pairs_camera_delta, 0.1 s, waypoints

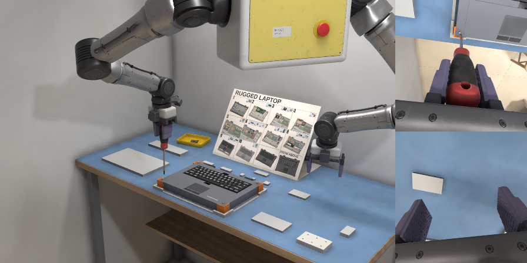R 438 130 1692, 7 87 49, 94 11 -32, 94. L -125 7 1765, 1 94 34, 72 23 -65, 31. Base. Camera 829, -1 -94 -34

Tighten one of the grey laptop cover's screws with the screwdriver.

R: position x=+0 y=-1 z=+0 rotation rx=-0.1 ry=-0.1 rz=-0.1 | L: position x=-2 y=+9 z=+3 rotation rx=+0.0 ry=+0.2 rz=+0.1 grip=-9 | base forward=+0 left=+0 turn_left=+0.0
